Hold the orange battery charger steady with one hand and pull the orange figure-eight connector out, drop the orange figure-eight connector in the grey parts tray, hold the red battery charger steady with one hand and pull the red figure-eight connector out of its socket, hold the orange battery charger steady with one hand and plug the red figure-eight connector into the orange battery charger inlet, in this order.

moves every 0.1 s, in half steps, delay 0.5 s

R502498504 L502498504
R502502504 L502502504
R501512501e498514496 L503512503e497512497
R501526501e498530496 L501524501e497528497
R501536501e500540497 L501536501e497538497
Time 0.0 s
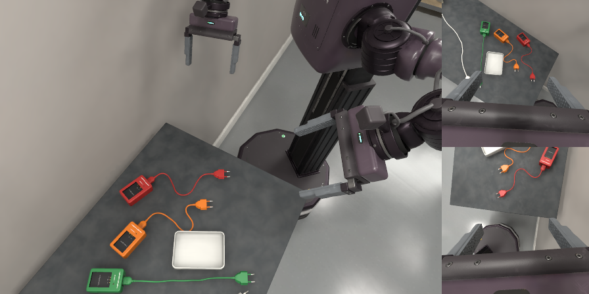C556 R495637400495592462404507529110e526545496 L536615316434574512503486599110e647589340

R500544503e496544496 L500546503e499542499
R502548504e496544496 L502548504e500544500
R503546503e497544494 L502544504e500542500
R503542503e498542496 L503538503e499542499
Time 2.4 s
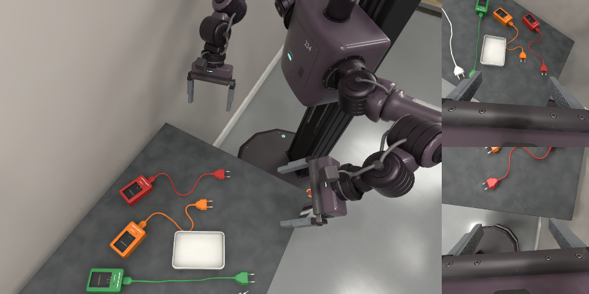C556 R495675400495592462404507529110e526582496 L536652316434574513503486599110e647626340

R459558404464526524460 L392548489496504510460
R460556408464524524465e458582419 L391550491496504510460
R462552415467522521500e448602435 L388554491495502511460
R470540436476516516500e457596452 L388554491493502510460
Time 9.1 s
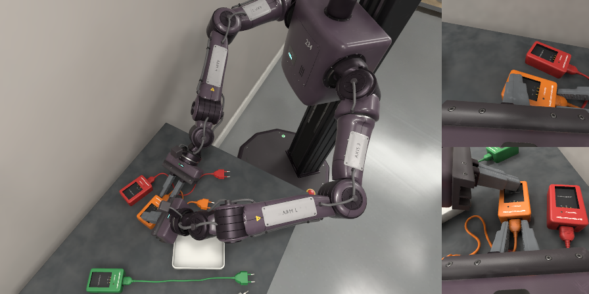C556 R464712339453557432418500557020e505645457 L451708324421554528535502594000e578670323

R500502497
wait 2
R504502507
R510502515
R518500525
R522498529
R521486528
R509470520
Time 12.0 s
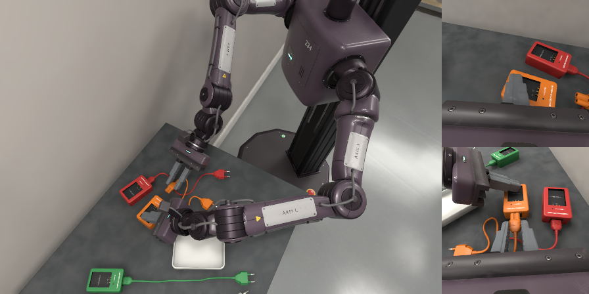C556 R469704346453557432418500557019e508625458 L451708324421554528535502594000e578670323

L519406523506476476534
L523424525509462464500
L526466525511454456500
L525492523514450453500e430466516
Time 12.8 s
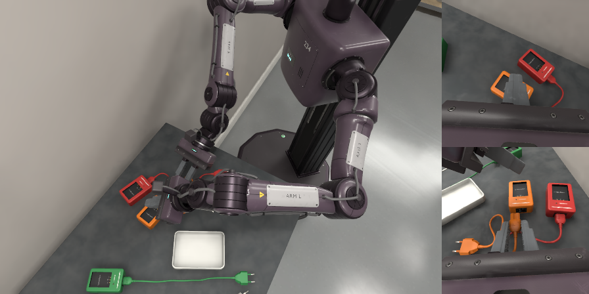C556 R474704347454557432418500557019e506624460 L456694329431571515511490599002e577664322

L520500516507466469500e457404528
L520498516509464467500e453406541
L523498519510462466500e449412554
L528504523511458461500e436420574
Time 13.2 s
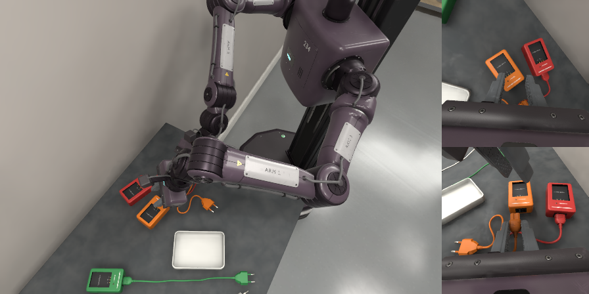C556 R473704347454557432418500557019e507624459 L461694333455589503472482595034e563654325

L531506526511456459500e428436592
R500498503 L525508523509464467500e433464583
L519510521506474476500e454492561
L515508511504486487500e473500535
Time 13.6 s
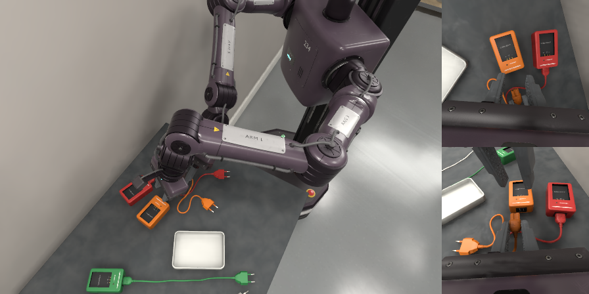C556 R474704347454557432418500557019e507624459 L465694337477597501445486582034e555634331

L509504505e486504515
hold
hold
hold
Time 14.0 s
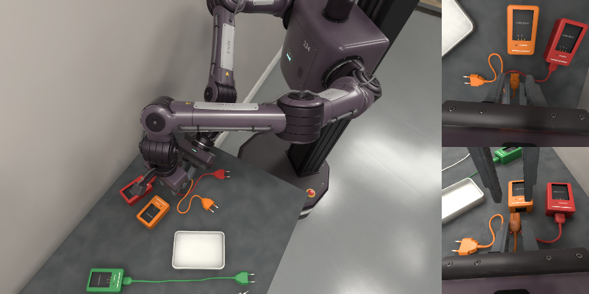C556 R473704347454557432418500557019e507624459 L470696342503600506421499562034e543619347

hold
L504500504
R502496504 L504502504
hold
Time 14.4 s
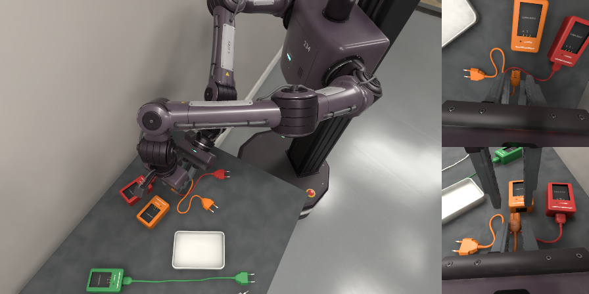C556 R474704347454557432418500557019e507624459 L471697342506600507419501559034e540619350

hold
R503498503
hold
L504508504
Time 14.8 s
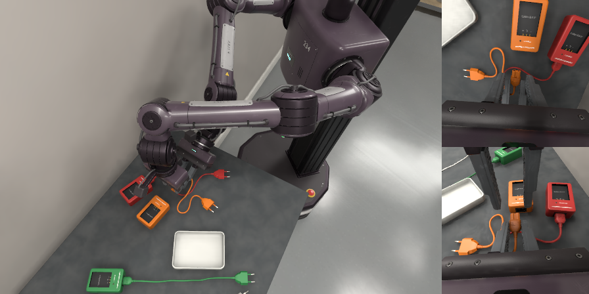C556 R474704347454557432418500557019e507624459 L471697343506600507419501559034e540619350

L502526507e496508502
L502536507499498501500e494510500
L502534507
L503524506
L503508506500500500500
L503500503
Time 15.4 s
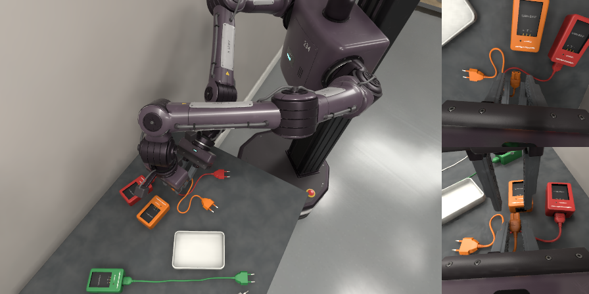C556 R474704347454557432418500557019e507624460 L471699343506600507419501559034e541619350

hold
L503500503500500500466
hold
hold
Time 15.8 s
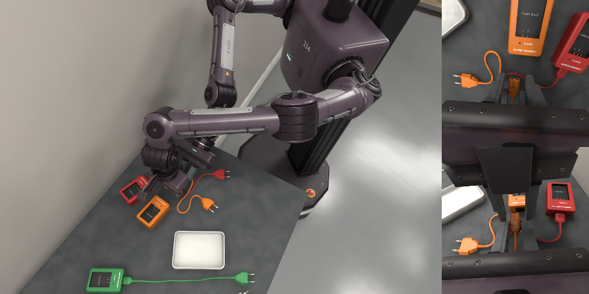C556 R474704347454557432418500557019e507624460 L471705344506600507419501558034e541621348

hold
hold
hold
hold
hold
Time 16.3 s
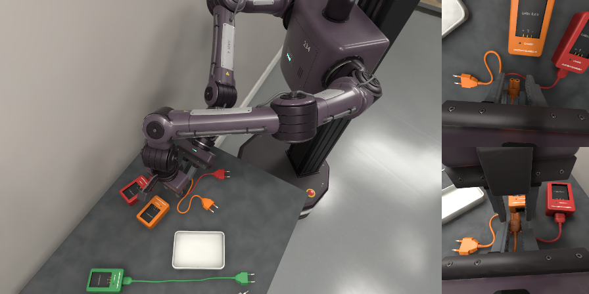C556 R474704347454557432418500557019e507624460 L471706344506600507419501558034e541621348

R501498501500500500515
hold
hold
R503498503
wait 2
R505490510e493504507 L498492493
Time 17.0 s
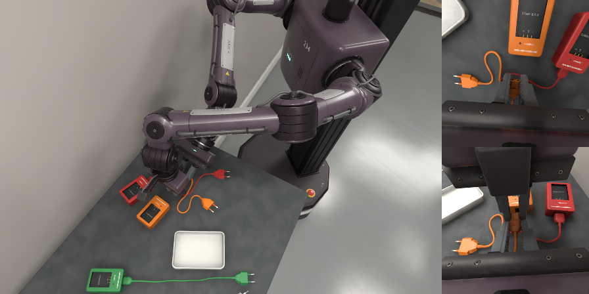C556 R474704347453557432418500557019e507624460 L471706344506600507419501558015e541621348

R512476519e484500523 L491480478
R501470531500504500500e481496532 L500476453496498502500
R472474539500514500500e488494524 L526480423489494506500
R440488537500520500500 L545484397486492509500
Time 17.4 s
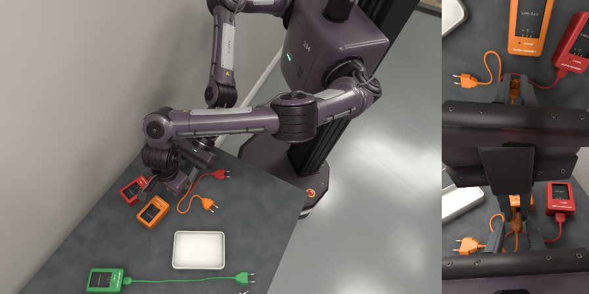C556 R474704347454557432418500557034e507624460 L471706344506600507419501558015e541621348

R418506535501526501500 L556486382485492510500
R422520528500524500503 L556492385485492510500
R447528519500514500500 L552496389486492509500
R472522512500506500500 L544500407489492506500
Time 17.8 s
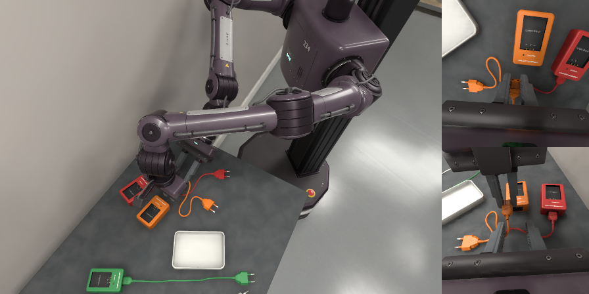C556 R473699352452557434419500559035e504623464 L470702336505600505418501557015e539621350

R490510507 L533506432492494506500
L523508461
L511504485
L503500500497500500500
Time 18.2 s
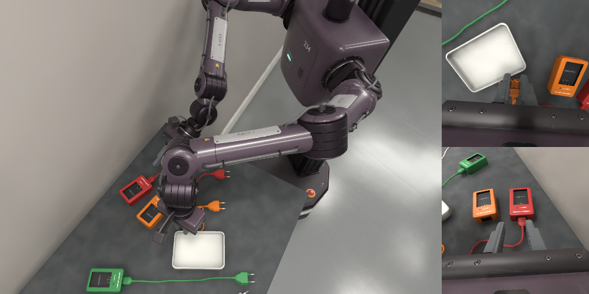C556 R458702358441557443430500572034e502625466 L481700310497600494414500552015e553619337

hold
hold
hold
hold
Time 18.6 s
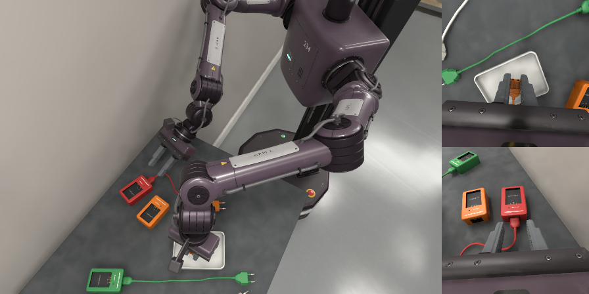C556 R455704359440557444431500573037e502627466 L487702297494599490413500549015e560620332

L503498503
hold
hold
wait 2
R503496503 L501496501
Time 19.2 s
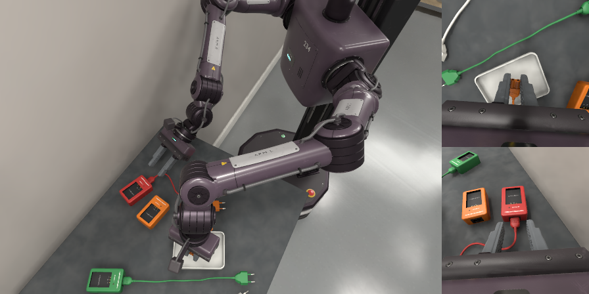C556 R455704359440557444431500573037e502628466 L487702296494599489413500549015e561620332

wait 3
L500514503
L499532504
L497536506e487530496
L497532506500500500522e487532496
L502518504
hold
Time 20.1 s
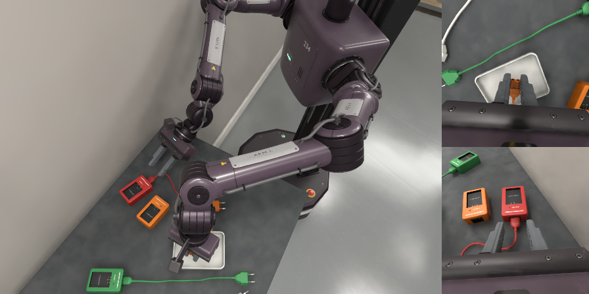C556 R455704359440557444431500573037e502627466 L487702296494599489413500549015e560620332

R503498503 L502496504
hold
hold
hold
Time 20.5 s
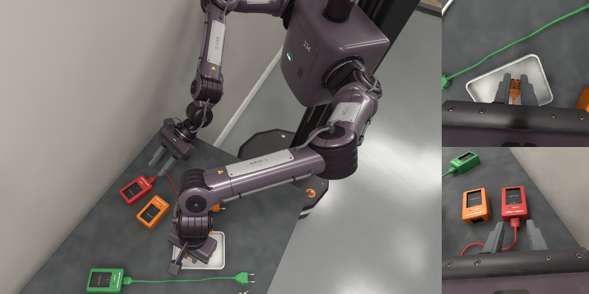C556 R455704359440557444431500573037e502627466 L486710297495599489413501549015e559625330

hold
hold
hold
R500496500507500493500 L502470504
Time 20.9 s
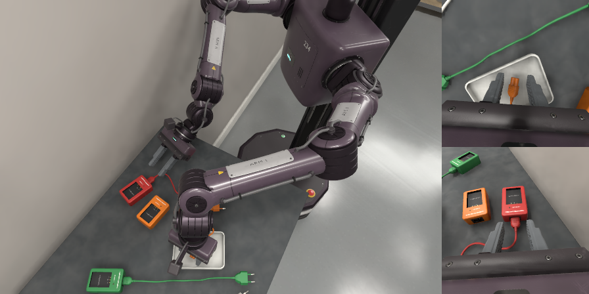C556 R455704359440557444431500573037e502627466 L486710297494599489413500549037e559625330

R499492499512500487500 L497446509499506504500
R500492500508500491500 L475450526496526516500
R500496503503500497500 L453466544492546526463e538500480
L440480556490558531500e537520475
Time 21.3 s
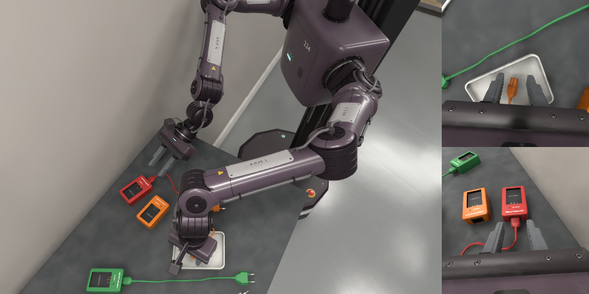C556 R455704359440557444431500573037e502627466 L486710297494599489413500549037e559626330

R500498503 L434488559490560534500e535530475
L434492559491560536500
L435490560491560536500
L437490562491562536500
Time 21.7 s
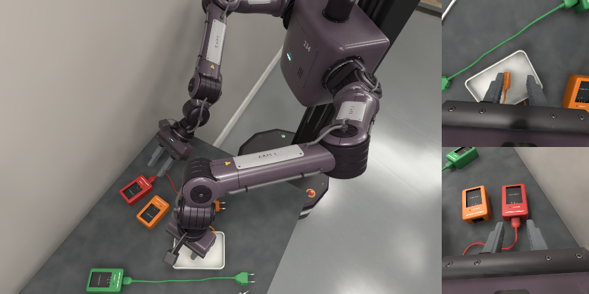C556 R455703358444564447431500573037e503627464 L482702301485598489421495560037e563622329

L438490563491562536500
L440490564491562536500
L440492564490562537500
L437496567491560536500
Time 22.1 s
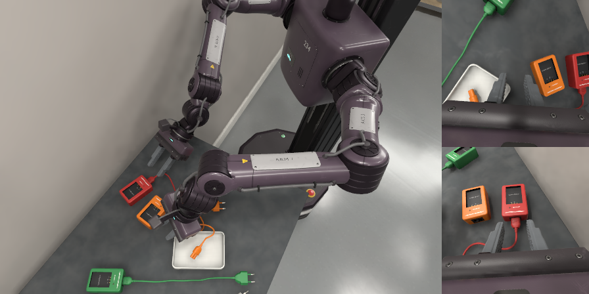C556 R455703358445564447431500573037e503627464 L467699313456590495459484590022e572627324

L440500567491558533500
L450506560492546526500
L463510545496530519500
L481506526499516510500
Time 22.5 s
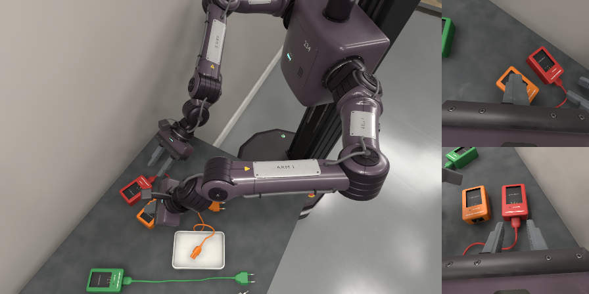C556 R455703358445564447431500573037e503627464 L453697327436575515508487599000e574631322

L497502509499506504500
L503498503
hold
L500502503
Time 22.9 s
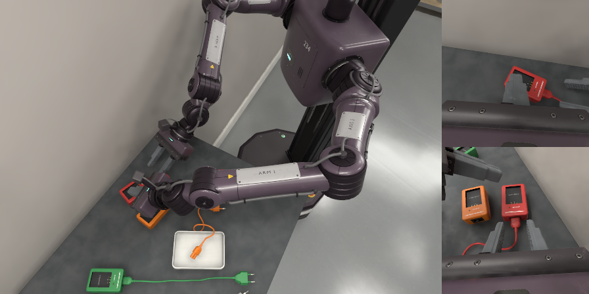C556 R455703358444564447431500573037e503627464 L441698340431562537546498589000e566635324

R499506499 L492522509
R494516495 L485542513
R491524492e497540489 L488548510
R490526490e497544489 L493544504e476518514
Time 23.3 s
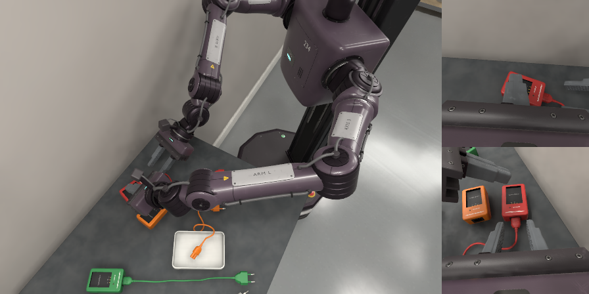C556 R455703358444564447431500573037e503627464 L440698341431560540550500586000e563637325

R491526492e500542489 L494536497
R494522492e500542489 L496534496
R493520496 L501538496
R493516496
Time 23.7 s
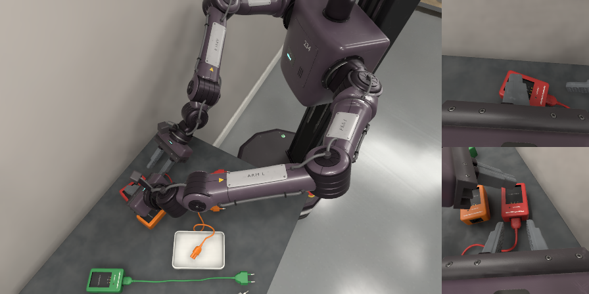C556 R454706357444564447431500573037e503629463 L437705343431560540550500586000e561639326

hold
L503538497498498490500
hold
R499502501500500500463
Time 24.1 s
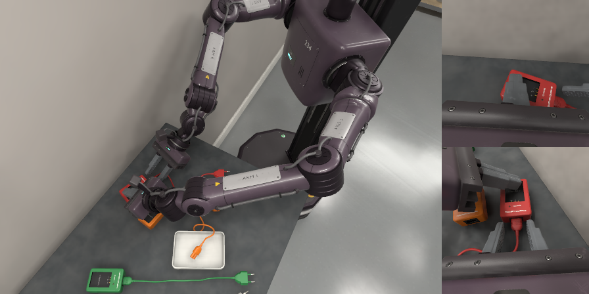C556 R452711355444564447431500573037e502637461 L435708343429558541551501586000e557642328

hold
hold
R497500500
hold
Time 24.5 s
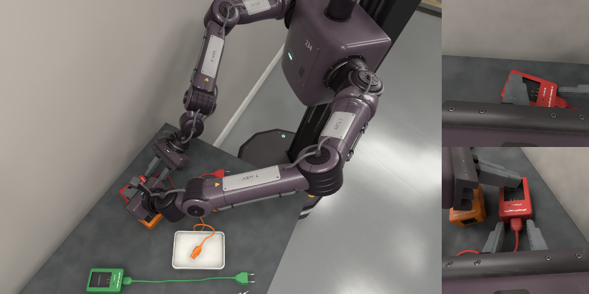C556 R452712355444564447431500573037e503639460 L435708343429558541551501586000e557643328

hold
hold
hold
hold
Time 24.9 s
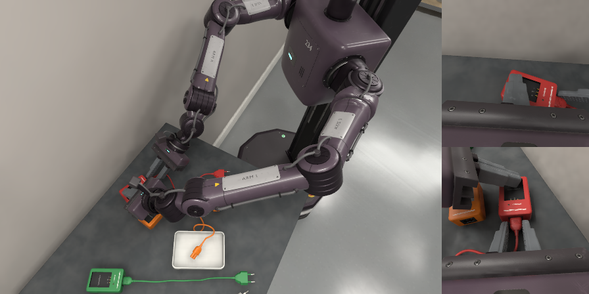C556 R452712355444564447431500573020e503639460 L435708343429558541551501586000e557643329

hold
R496502499
hold
R496502499
hold
hold
R499502501
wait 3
R500500500500500500515
R500500500500500500506
hold
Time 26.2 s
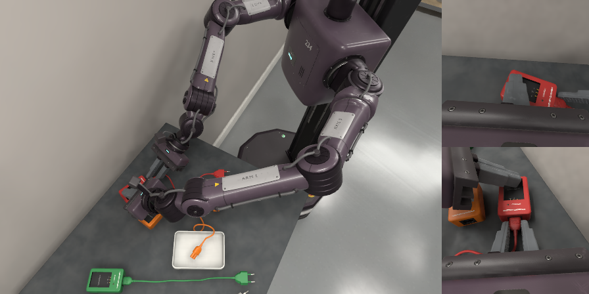C556 R451712355444564447431500573019e503640460 L435708342429557541551501586000e557643329

hold
R497502500
R494502497501502499500
R496502496501504496500
R497502497
R497502500500502500500
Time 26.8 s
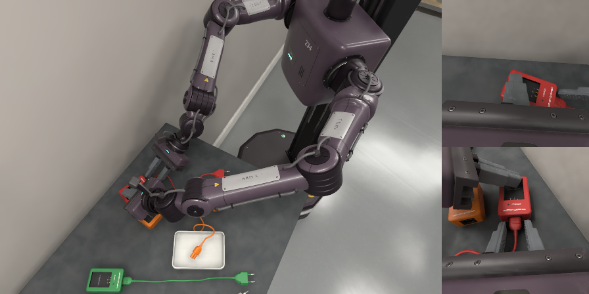C556 R451712354444564447431500573030e503639460 L435708342429557541551501586000e557643329

hold
R499500501500500500475
R499502501
hold
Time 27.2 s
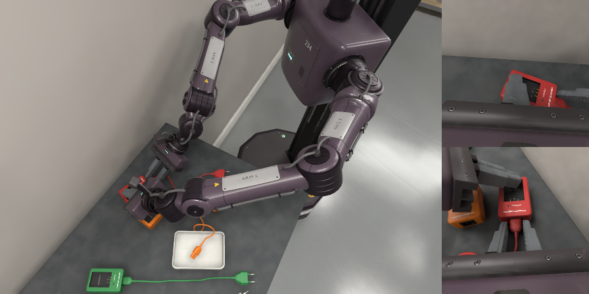C556 R451713354444565448432500573025e503640459 L435708342429557541551501586000e557643328

hold
hold
hold
hold
hold
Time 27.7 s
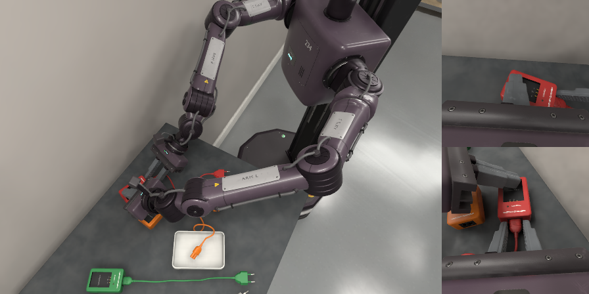C556 R451713354444565449433501574025e503640459 L435708342429557541551501586000e557643329

R507500507
R516500515
R526496522
R532486522
R527470509
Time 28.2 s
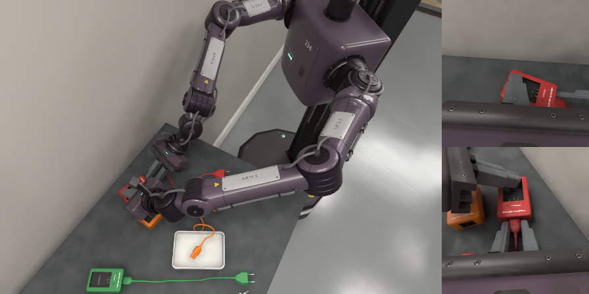C556 R451713354444565449433501574019e503640459 L435708342429557541551501586000e557643329

R511462494
R505478491
hold
hold
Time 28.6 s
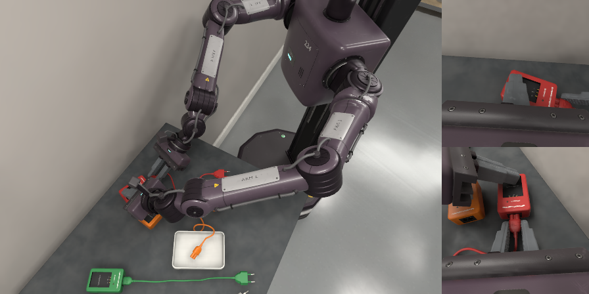C556 R454712356444565449433500574019e502639461 L435708343429557541551500586000e557642328

hold
hold
hold
R499502499
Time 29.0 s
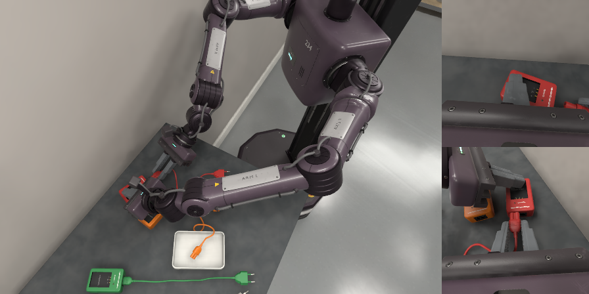C556 R457706356444565449433500574019e502635462 L435708343429557541551501586000e557643329

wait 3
L513514504
R501500499500498500500 L521488506
R526494484500488500500 L537452493498496496500
R553486467500476500500 L554418474500494500500
R565484462501474501500 L582434453500490500500
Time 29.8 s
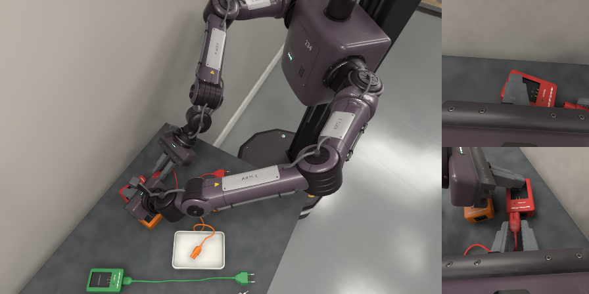C556 R457706356444565449433501574019e502635462 L435708343429557541551501586000e557643329

R557488466501476501500 L593472442501488501500
R533496479500484500500 L576504448501490501500
L550518467500494500500
L522512488500498500500
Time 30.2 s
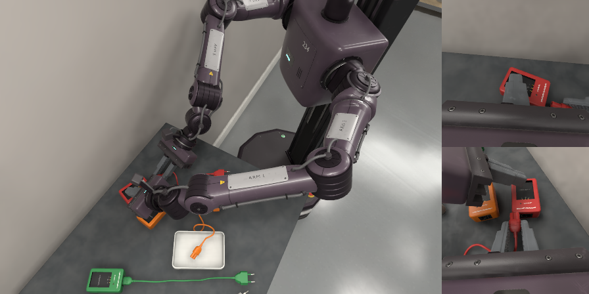C556 R458707353446565447430501571019e502634462 L438705342430560540549500587000e562639326

hold
R503498503
hold
hold
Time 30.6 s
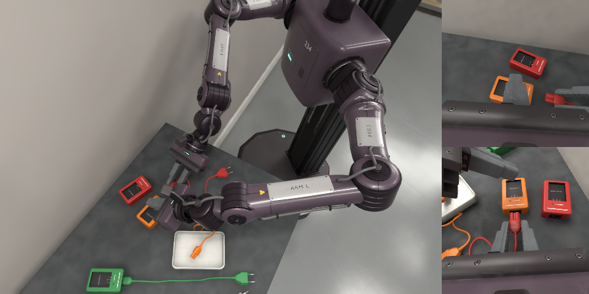C556 R470704346456565439419499558019e504633460 L457697329426559534541500591000e582637319

hold
R503498506
R506496505 L501500501
hold
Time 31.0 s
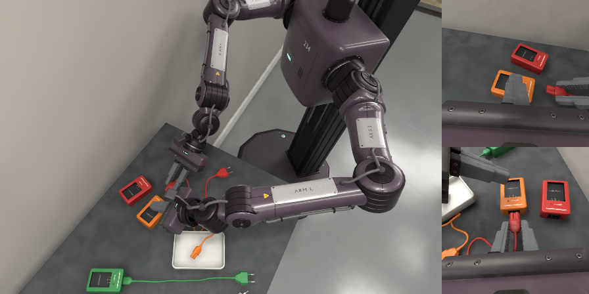C556 R469705346456565439419500558019e503633460 L458698328426559534541499591000e584638318

hold
R500504500 L492520509
R500510500499500501500 L482544513
R499518499 L485552510497500500500
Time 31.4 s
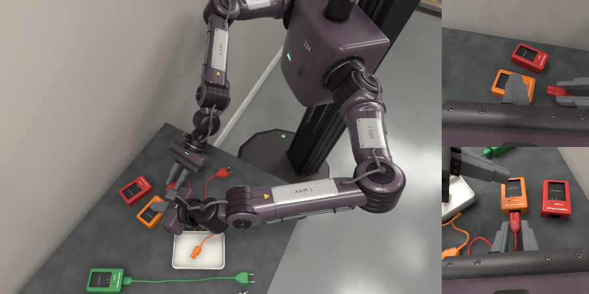C556 R469705346456565439419500558019e503633460 L459698328426559534541499591000e585638318

R497520497499500501500 L496544507
R497520497 L505536510
R497518497497500503500 L512534511e490506502
R497518494 L513538509
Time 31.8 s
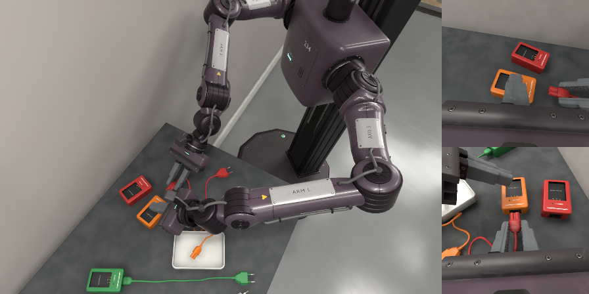C556 R469705346456565439419500558019e503633460 L457702329426559534541499591000e583638319

R493518493
R494512495e503520494
R496506496e499524499
Re498516496
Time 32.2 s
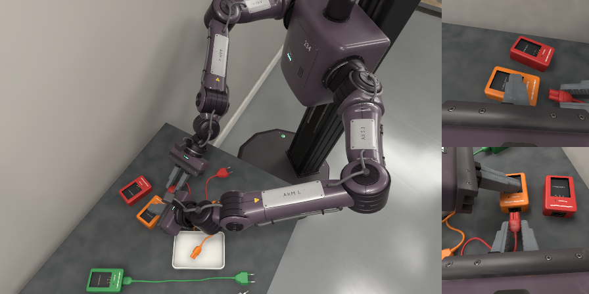C556 R469709345455564438419499558019e504636459 L455708331425557533541502591000e580641319

R497500500
hold
hold
hold
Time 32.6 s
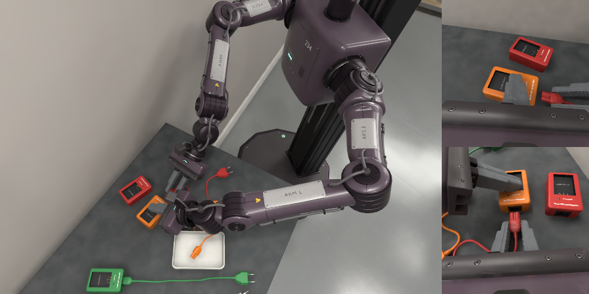C556 R468713344454563438419499558019e504640457 L455708331424555533541502591000e580641319

hold
R499500501
R497500500
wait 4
Re499510501
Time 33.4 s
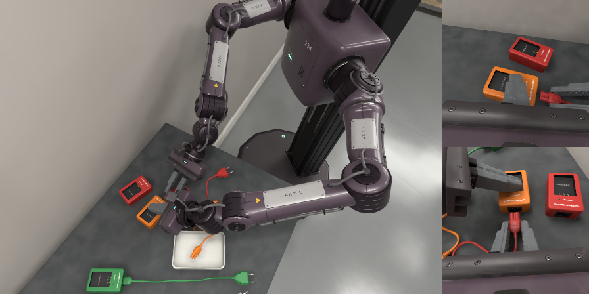C556 R468713343454563438419499558019e504641457 L455708331424555533541502591000e580641319

Re493530510
Re491548516
Re492552514
Re495554514
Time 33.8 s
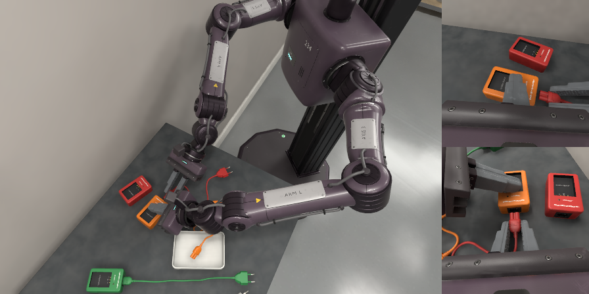C556 R467713343454563438419499558019e504642457 L455708331424555533541502591000e580641319

Re499552510
Re503552508
Re506554508
R499500499e507538504
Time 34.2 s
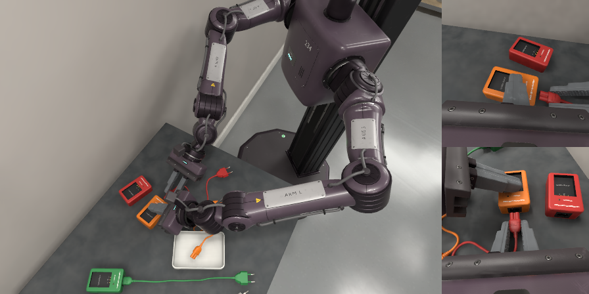C556 R467713343454564438419499558019e503647459 L455708331423555533541502591000e580641319

R497502497
R494502492
R493502488
R491500486
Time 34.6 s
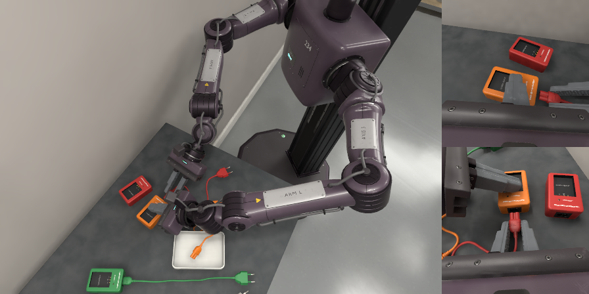C556 R467713343454564438419499558019e502659463 L455708331423555533541502591000e580641319

R488500486 L513538507
R487500485 L514538508
R485500484 L515538511e499512499
R482500481
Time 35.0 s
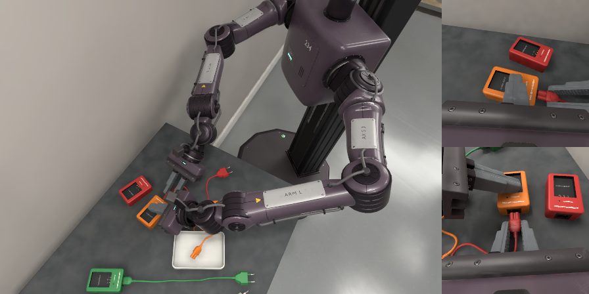C556 R466713342454563438419499559019e503663462 L455708331423555533541502591000e580641319

R482500478497500500500 L517538514
R485500484
hold
R491500495 L515538516
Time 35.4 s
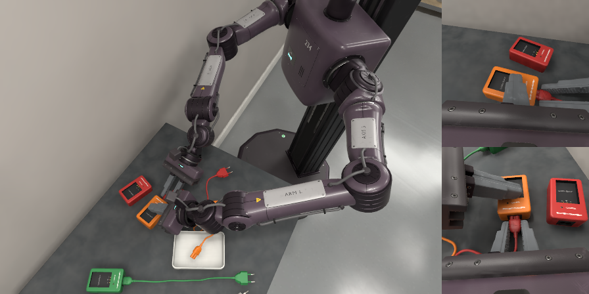C556 R465713340455564438419499558019e505662459 L455708331423555532540503591000e580641319

R496500502 L512538511
R500500506 L509538505
R505500510 L507538501
R506500511
